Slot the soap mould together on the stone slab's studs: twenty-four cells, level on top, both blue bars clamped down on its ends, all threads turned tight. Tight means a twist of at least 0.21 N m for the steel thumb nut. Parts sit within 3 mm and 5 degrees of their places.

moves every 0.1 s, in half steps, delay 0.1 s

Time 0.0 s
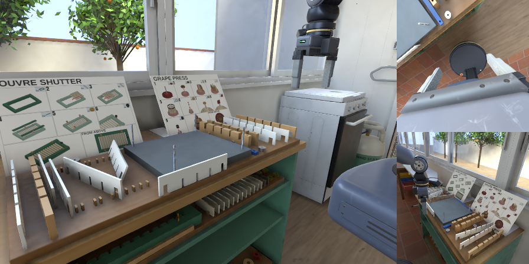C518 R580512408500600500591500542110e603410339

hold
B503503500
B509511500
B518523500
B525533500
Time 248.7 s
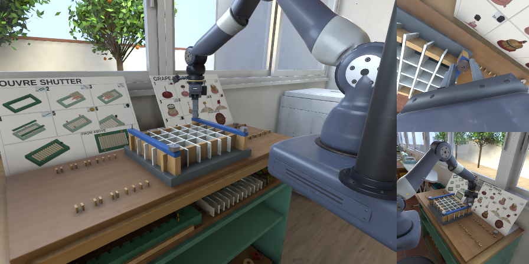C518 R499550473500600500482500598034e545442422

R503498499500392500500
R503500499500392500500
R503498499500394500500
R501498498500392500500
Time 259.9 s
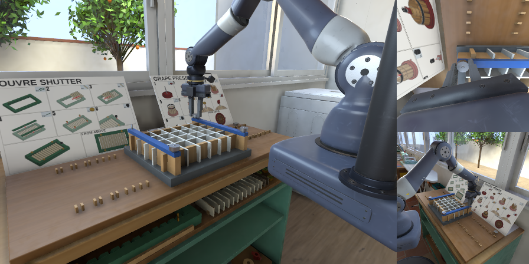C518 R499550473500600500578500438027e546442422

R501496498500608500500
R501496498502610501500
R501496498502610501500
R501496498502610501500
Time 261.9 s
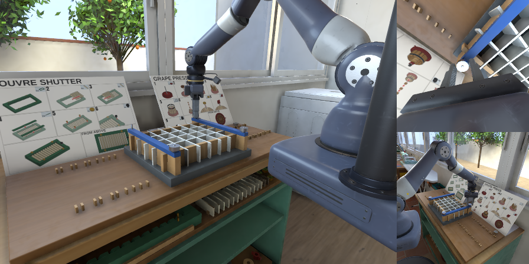C518 R499550473500600501533501406034e546442422

R503498499498392499500
R503498499498392499500
R503498499500392500500
R503498499500392500500
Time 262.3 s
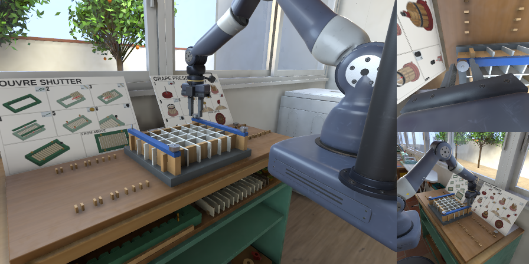C518 R499550473500600500587500451034e545442422

R501498498500392500500
R501498498500390500500
R503498499500390500500
R503498499498392499500
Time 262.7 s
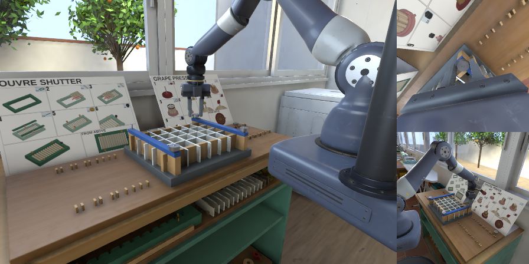C518 R499550473500600501591500540034e546442422

R503498499498392499500
R503500499500392500500
R503498499500392500500
R503498499500390500500
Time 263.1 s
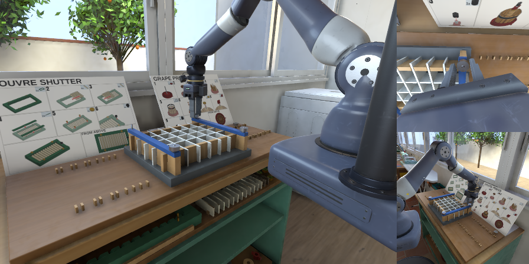C518 R499550473500600500543500590034e545442422

R501498498500390500500
R503498499500392500500
R503498499500390500500
R502498501500390500500
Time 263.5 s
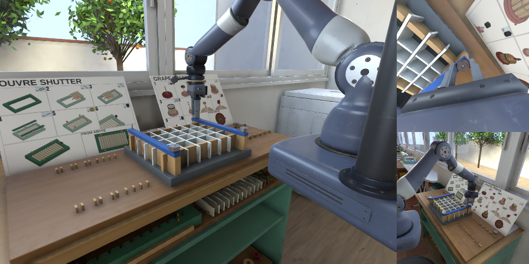C518 R499550473500600500453500588034e545442422

R501498498500392500500
R503498499500392500500
R503498499500392500500
R503498499500392500500
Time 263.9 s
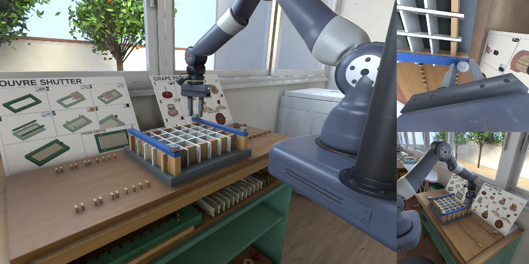C518 R499550473500600500403500526034e545442422

R503498499500392500500
R503498499500398500500
R503498499500438500500
R501498498500480500500
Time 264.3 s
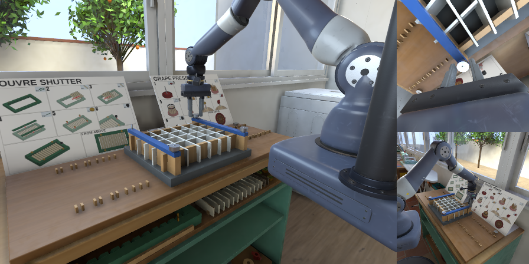C518 R499550473500600501408500461034e546442422

hold
R503498499500500500500
hold
R503498499500500500466
hold
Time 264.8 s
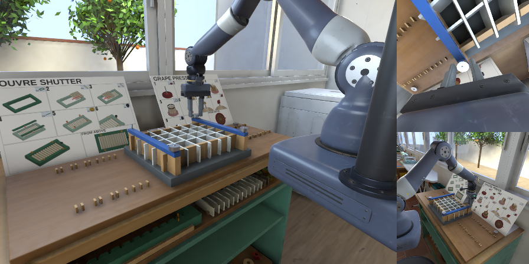C518 R499550473500600500409500458034e545442422

hold
hold
R501498498500508500500
R501498498500544500500
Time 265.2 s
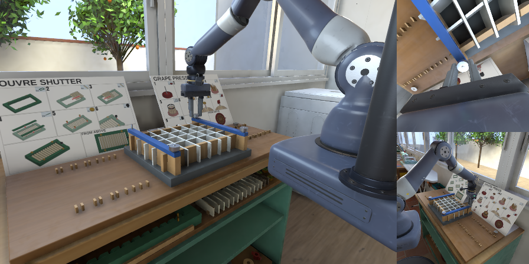C518 R499550473500600500408500460027e545442422

R503498499502584501500
R503498499502602501500
R503498499500606500500
R503498499499604502500
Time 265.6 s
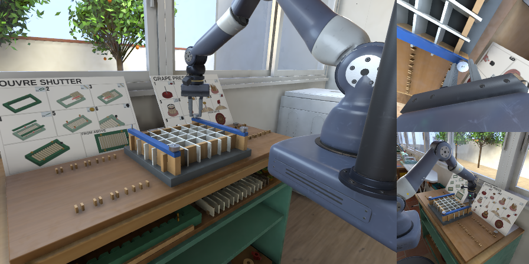C518 R499550473500600500404500529027e545442422

R503498499501604503500
R503498499502606501500
R503498499500606500500
R503498499500606500500
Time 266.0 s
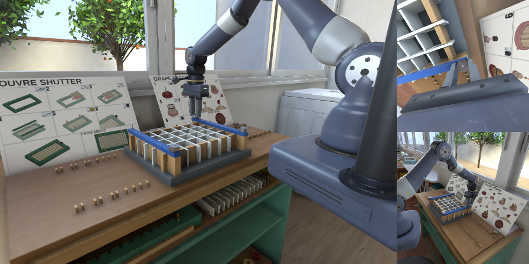C518 R499550473500600500445500583027e545442422

R503498499500604500500
R503498499500604500500
R503498499500608500500
R504498497500604500500
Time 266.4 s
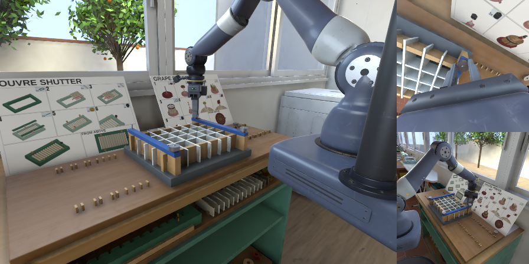C518 R499550473500600500530500595027e545442422

R504498497502606501500
R504498497502606501500
R504498497500606500500
R502498496500606500500
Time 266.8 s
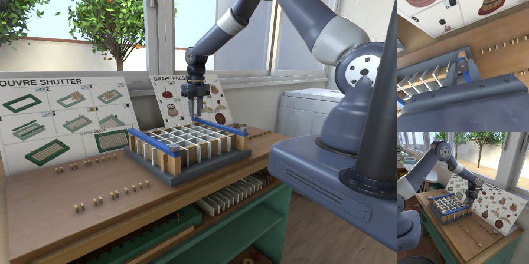C518 R499550474499600500589500545027e546442422

R502498496500606500500
R502498496500606500500
R502498496500606500500
R502498496499606502500
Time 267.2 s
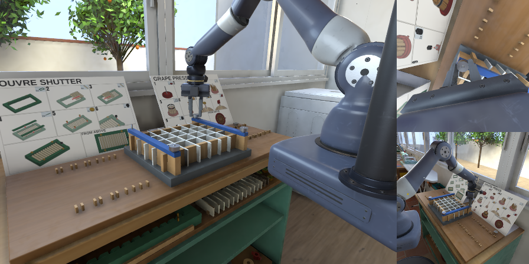C518 R499550474500600501594500467027e546442422

R501498498499600502500
R501498498500584500500
R501498498500564500500
R501498498500554500500
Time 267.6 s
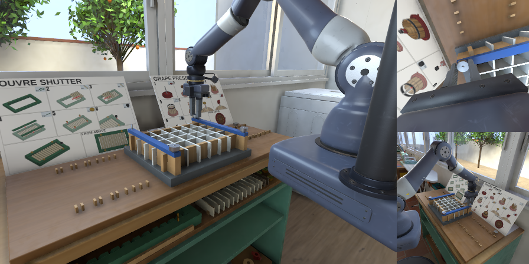C518 R499550473500600500558500418027e545442422

R501498498499552502500
R501498498501540503500
R503498499502526501500
R503498499500520500500
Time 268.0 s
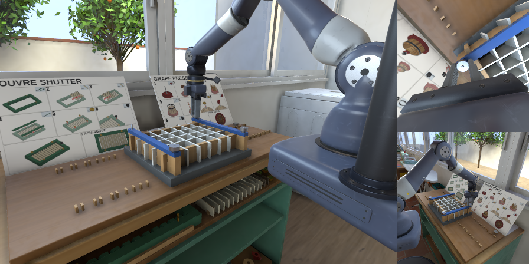C518 R499550473499600501532501405027e546442422

R501498498500518500500
R503498499500518500500
R503498499500520500500
R503498499500534500500
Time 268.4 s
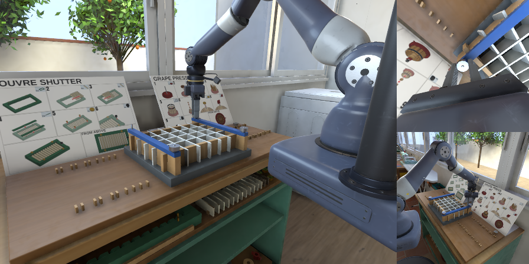C518 R499550473500600500521500402027e546442422

R503498499500546500500
R503498499500550500500
R503498499500552500500
R501498498502552501500
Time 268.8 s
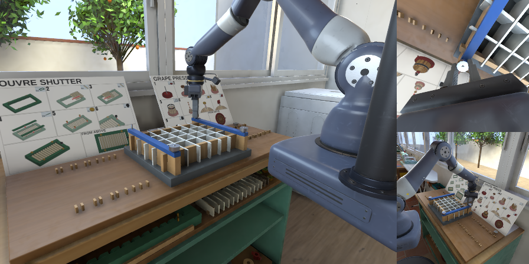C518 R499550473500600500487500401026e546442422

R501498498502552501500
R503498499500480500500
hold
hold
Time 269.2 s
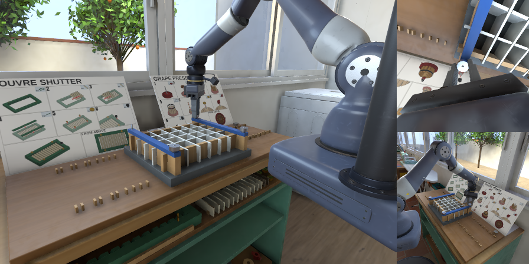C518 R499550473500600500480500402026e545442422

R503498499500498500500
hold
R503498499500500500500
R503498499500504500500
R503498499500510500500
R503498499500512500500
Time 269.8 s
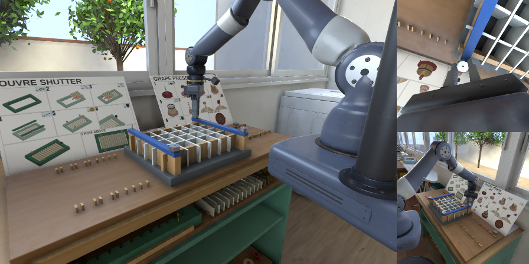C518 R499550473500600500480500402025e546442422

R501498498500512500500
R501498498500510500500
R503498499500508500500
R503498499500508500500
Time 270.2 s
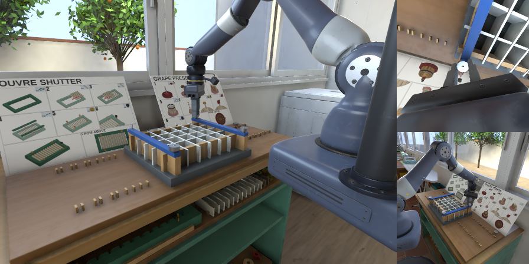C518 R499550473500600500474500403025e545442422

hold
R503498499500508500500
hold
R503498499500506500500
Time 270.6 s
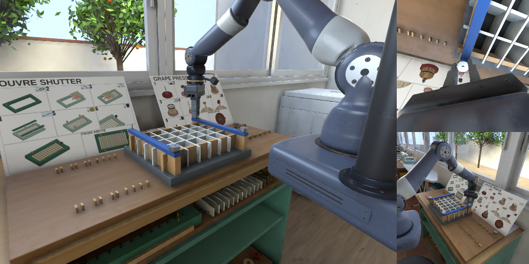C518 R499550473500600500472500404025e545442422

R503498499500500500500
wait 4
R503498499500500500515
hold
hold
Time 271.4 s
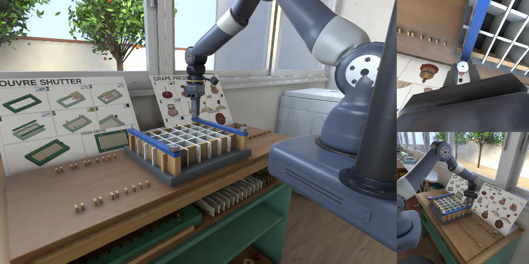C518 R499550473500600500472500404026e545442422

hold
hold
hold
R501486498
R501464498
